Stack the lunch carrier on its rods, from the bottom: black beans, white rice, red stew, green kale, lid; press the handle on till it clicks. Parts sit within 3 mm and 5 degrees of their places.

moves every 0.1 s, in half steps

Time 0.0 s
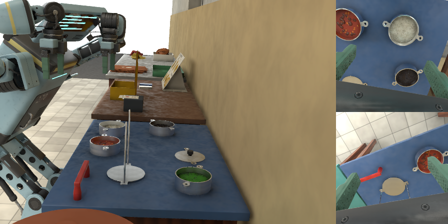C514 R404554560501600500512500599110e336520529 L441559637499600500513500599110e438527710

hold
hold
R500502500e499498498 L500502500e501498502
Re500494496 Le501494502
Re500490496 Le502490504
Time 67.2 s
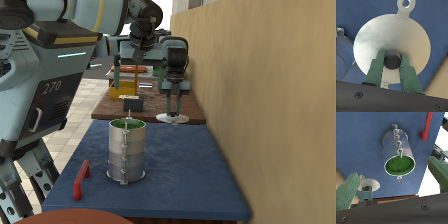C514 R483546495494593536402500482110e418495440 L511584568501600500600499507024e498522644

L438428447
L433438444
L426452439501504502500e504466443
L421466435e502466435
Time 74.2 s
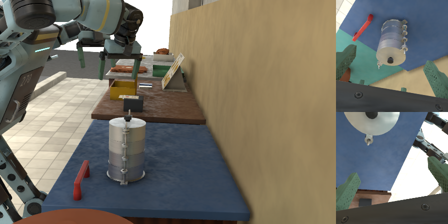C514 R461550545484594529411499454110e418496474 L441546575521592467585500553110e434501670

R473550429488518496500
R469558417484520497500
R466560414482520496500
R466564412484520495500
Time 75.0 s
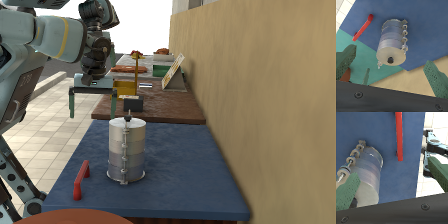C514 R447577508497599510401499484110e396507451 L441546575521592467585500553110e434501670

R464564415484520497500e443560458
R471570428486518496500e456556471
R477576446489512498500e470544481
R487568468493506498500e486528490
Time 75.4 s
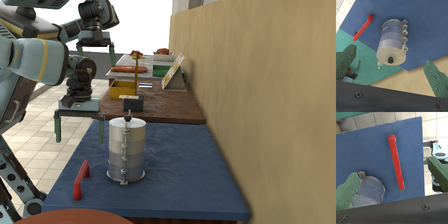C514 R441592494500600501400500495110e386519444 L441546575521592467585500553110e434501670

R494552487496502499500e501516497
R499526498
R500508500
R500500500
hold
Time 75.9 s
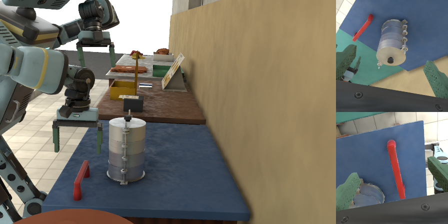C514 R441597493500600500400500496110e386521444 L441546575521592467585500553110e434501670

R501502502500502500460
R501514515500502500460
R499528528500500500460
R499546545500500500460
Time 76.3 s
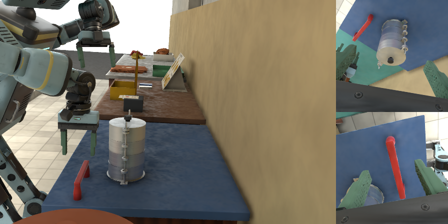C514 R441601498500600500400500497064e390520445 L441546575521592467585500553110e434501670

R499558558500500500469
R497564560
R498564556
R498558539
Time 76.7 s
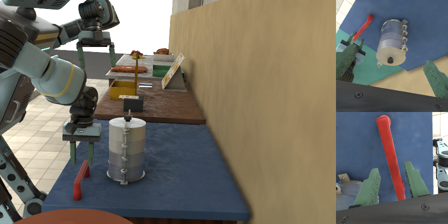C514 R441616510500600500400500497040e409519455 L441546575521592467585500553110e434501670

R499552522
R498548507
R498542501e515522507
R500524500e504516499
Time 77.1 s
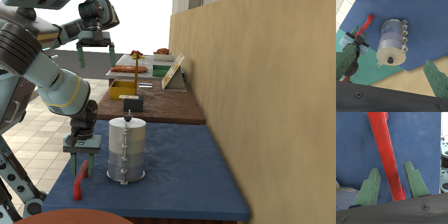C514 R440625511500600500400500497040e413522457 L441546575521592467585500553110e434501670

hold
R500500500
R500500500500500500460
hold
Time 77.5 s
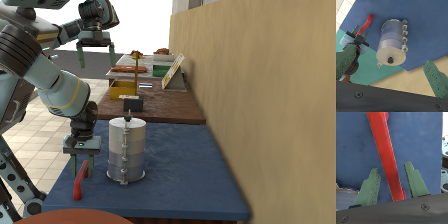C514 R440625511500600500400500497033e413523457 L441546575521592467585500553110e434501670

hold
hold
hold
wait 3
R500482500
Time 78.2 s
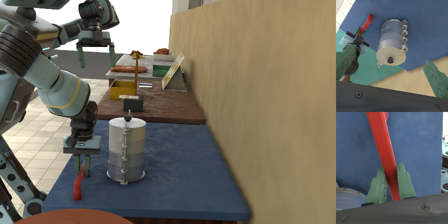C514 R440625511500600500400500497017e413523457 L441546575521592467585500553110e434501670

R500462500
R500438500
R500422500500502500500
R503408501
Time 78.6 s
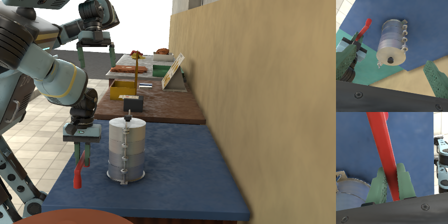C514 R440612511501600500400501497017e407517454 L441546575521592467585500553110e434501670

R503402501e463472485
R508400506
R514402510
R525404519
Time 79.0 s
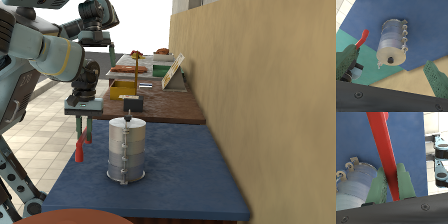C514 R442591512501600500400501497017e401510453 L441546575521592467585500553110e434501670

R535408528
R545418538
R553426543
R561436549
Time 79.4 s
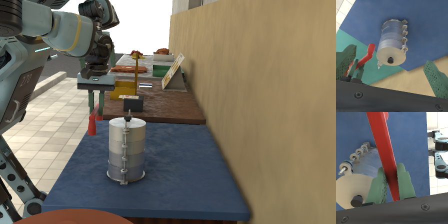C514 R452571521500600500400500497017e408497463 L441546575521592467585500553110e434501670

R567444553
R569450554500502500500e551476563
R568454555e549484562
R562474553e550506553
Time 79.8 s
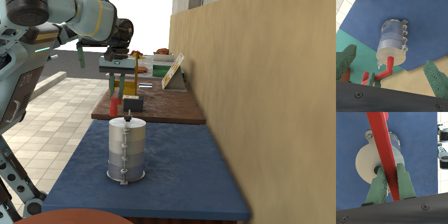C514 R465562531499600500400499498017e417494474 L441546575521592467585500553110e434501670

R554498545e549528538
R534522526e537540517
R514532510e520530504
R503526501
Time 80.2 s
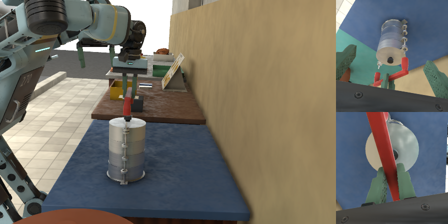C514 R473564538499600500400499498017e425500479 L441546575521592467585500553110e434501670

hold
hold
hold
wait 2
R499500498
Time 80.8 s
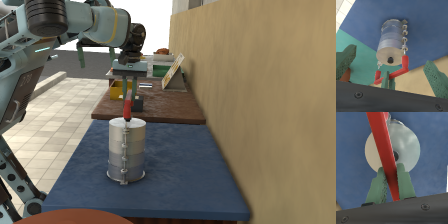C514 R473565538500600500400500498017e425500479 L441546575521592467585500553110e434501670

hold
hold
hold
R498508501
R498518501
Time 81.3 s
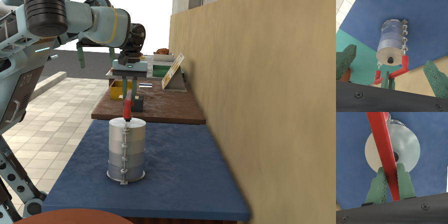C514 R473566537500600500400500498017e425501479 L441546575521592467585500553110e434501670

R498522501
R500520500
R500518500
R500516500
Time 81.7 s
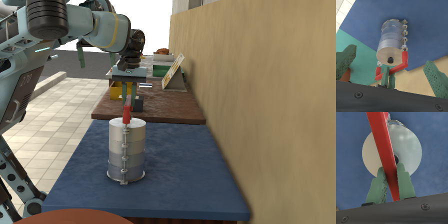C514 R473571538500600500400500498017e426503479 L441546575521592467585500553110e434501670

R500510500
hold
hold
R500512500
